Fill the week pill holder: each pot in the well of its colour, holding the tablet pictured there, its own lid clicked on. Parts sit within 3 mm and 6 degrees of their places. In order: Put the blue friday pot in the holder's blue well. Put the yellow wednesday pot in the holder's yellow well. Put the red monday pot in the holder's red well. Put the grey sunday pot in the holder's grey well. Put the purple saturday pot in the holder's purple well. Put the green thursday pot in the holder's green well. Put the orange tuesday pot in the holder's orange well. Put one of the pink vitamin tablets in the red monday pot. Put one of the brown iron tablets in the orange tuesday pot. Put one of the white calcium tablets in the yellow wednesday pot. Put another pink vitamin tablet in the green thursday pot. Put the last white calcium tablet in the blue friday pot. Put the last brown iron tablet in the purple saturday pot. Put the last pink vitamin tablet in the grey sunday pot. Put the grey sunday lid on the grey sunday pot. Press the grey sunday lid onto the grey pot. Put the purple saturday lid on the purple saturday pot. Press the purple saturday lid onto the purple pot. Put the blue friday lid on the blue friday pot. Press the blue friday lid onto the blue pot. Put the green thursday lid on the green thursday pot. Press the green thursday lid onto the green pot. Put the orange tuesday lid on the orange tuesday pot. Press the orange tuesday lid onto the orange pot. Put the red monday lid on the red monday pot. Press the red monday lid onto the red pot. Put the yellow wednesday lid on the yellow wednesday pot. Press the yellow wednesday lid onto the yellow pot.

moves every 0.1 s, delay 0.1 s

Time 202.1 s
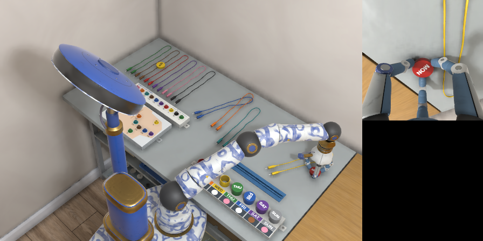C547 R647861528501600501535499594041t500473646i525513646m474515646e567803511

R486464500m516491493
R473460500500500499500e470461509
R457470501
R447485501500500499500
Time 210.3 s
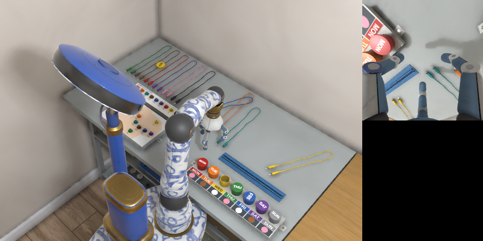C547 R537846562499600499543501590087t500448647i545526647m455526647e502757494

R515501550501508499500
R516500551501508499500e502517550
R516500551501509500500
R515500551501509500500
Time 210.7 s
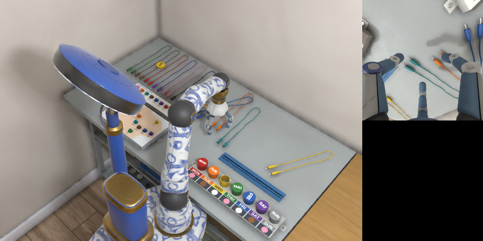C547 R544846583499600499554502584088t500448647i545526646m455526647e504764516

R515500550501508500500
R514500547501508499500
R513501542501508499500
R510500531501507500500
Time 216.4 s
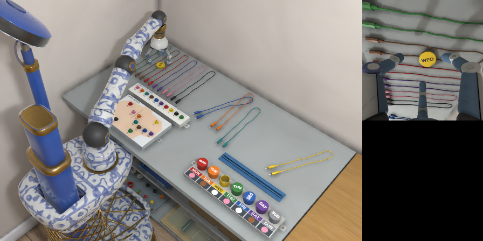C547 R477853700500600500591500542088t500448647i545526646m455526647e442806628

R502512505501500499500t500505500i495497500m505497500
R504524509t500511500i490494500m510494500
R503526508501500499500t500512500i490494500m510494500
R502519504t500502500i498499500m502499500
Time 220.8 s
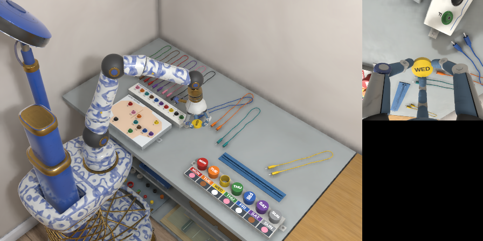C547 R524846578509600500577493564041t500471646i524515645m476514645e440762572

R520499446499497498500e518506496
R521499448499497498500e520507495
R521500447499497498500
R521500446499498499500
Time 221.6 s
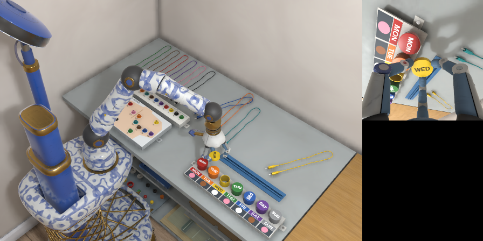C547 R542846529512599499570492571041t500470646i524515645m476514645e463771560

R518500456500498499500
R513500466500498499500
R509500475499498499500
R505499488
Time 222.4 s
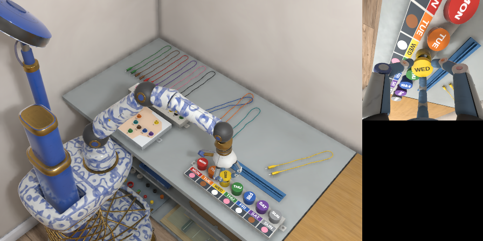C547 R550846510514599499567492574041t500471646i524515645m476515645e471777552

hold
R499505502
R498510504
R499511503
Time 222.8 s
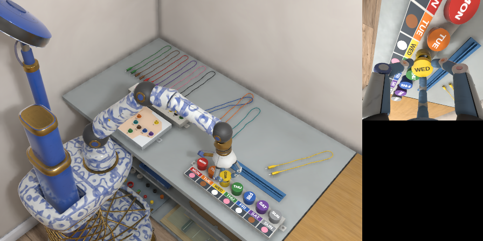C547 R549847510514599499567492574041t500471646i524515645m476515645e471777552

R500509501
R500507500
R500504500
R502502500
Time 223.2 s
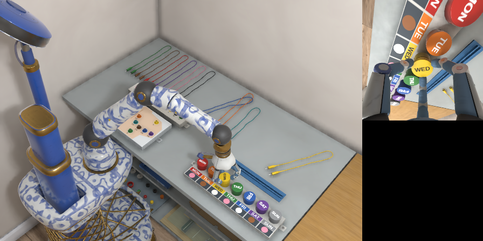C547 R549851511514599499567492574041t500471646i524515645m476515645e471777552

R503502500500500501500
R503502500501500503500
R502502499501500506500
R501503499501500508500
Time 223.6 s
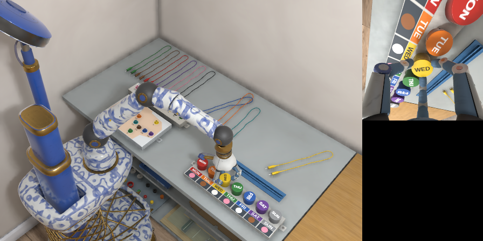C547 R550852511512599499567492574041t500471646i524515645m476515645e473779552

R501503499502500509500
R501502499502500506500
hold
hold
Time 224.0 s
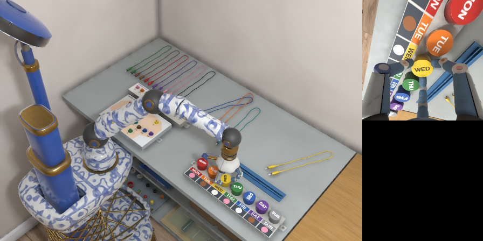C547 R550853510501600502568498574041t500471646i524515645m476515645e479785549

Rt500507498i490496497m509494496
Rt500502499i497499499m503498499
Rt500499500i501500500m500501500
Rt500499500i501500500m499501500
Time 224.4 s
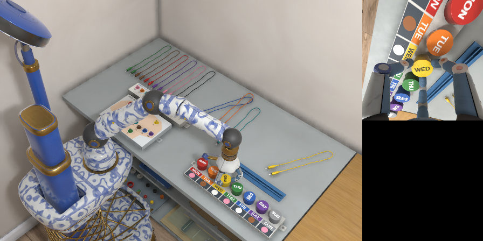C547 R550853510501600502568498574043t500470646i525515645m475515645e479785549

Rt500498500i501501500m499501500
Rt500498500i502501500m498501500
Rt500497500i502501500m498501500
Ri502501500m497501500
Rt500498501i503501501m497501501
Rt500498501i503501501m497501501
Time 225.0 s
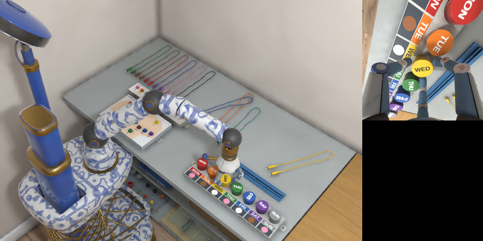C547 R550853510501600502568498574052t500465646i529517646m471517646e479785549

Ri503501501
Rt500499500m498501500
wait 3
R500492501499500501500
R501486502498500501500
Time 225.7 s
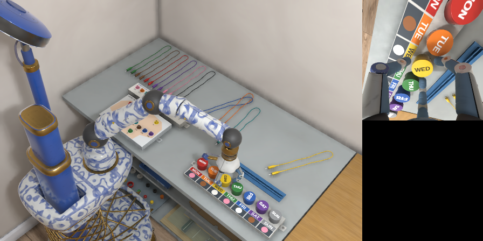C547 R550852510500600501568499574056t500464646i531518646m469518646e479785549

R506488506
R511495511
R514500515
R513502515
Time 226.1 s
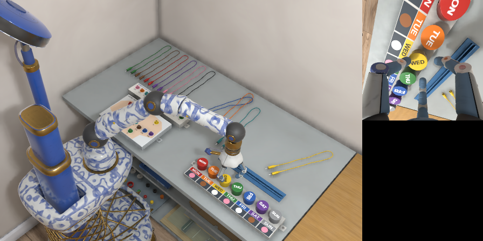C547 R554849514500600500568500574056t500464646i531518646m469518646e481788549

R508507509
R503512503
R500514500e503503506
R500517500t500499501e503503506
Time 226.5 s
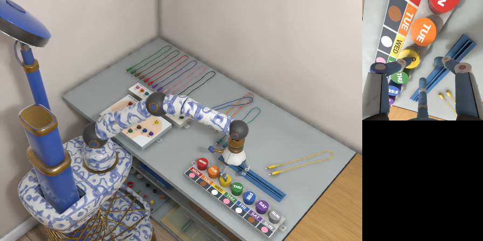C547 R556851516500600499568501574055t500465645i531518646m469518646e482789551

R502516501501500500500e502503503
R502514502t500497503e501502500
R502504502t500496503
R502495502t500495504
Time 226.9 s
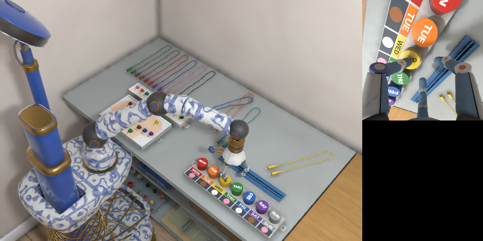C547 R556851517498600497567503574055t500465645i531518646m469518646e483790552

R501495500
R500496499
Rt500501499
Rt500502498
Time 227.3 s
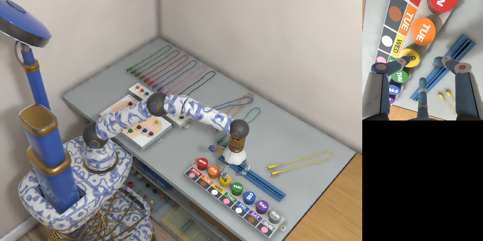C547 R556849517500600499568501574058t500462648i531518646m469518646e483790551

R500498500t500500498i502501500m498501500
R500490500t500493499i507504500m493504500
R499480500t500488500i512507500m489506500
R496467501t500484500i515509500m486508500
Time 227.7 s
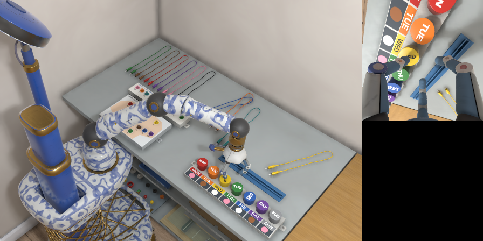C547 R556847517500600500568500574065t500459646i535520647m465521646e482790550

R492458502t500483500i516509500m484509500
R484457504t500486500i513508500m487507500
R476459506
R469463508i504502500m496502500
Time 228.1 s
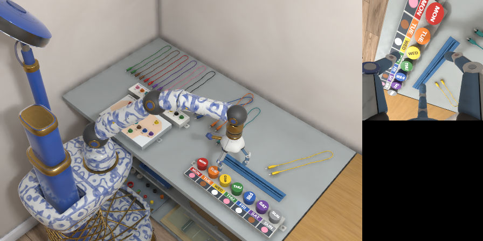C547 R550828519500600500568500574107t500438646i553531647m447530647e477783550

R466467509
R467471510
R471476508
R478482506
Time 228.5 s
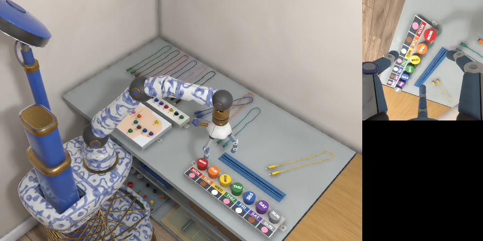C547 R536815522501600500568500574109t500437646i554531647m446531647e464772555

R484488504
R492494502
hold
hold
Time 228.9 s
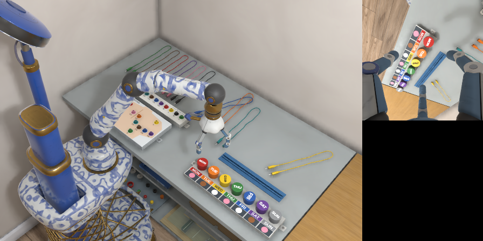C547 R532812523500600500568500574109t500437646i554531647m446531647e460769556

hold
hold
hold
hold
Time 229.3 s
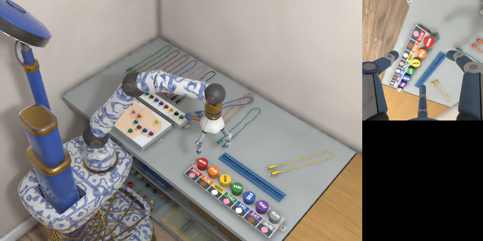C547 R532812523500600500568500574109t500437646i554531647m446531647e460769556

hold
hold
hold
hold
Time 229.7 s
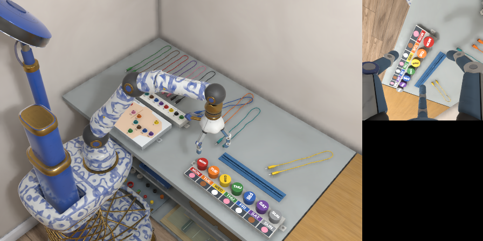C547 R532812523500600500568500574109t500437646i554531647m446531647e460769556

done
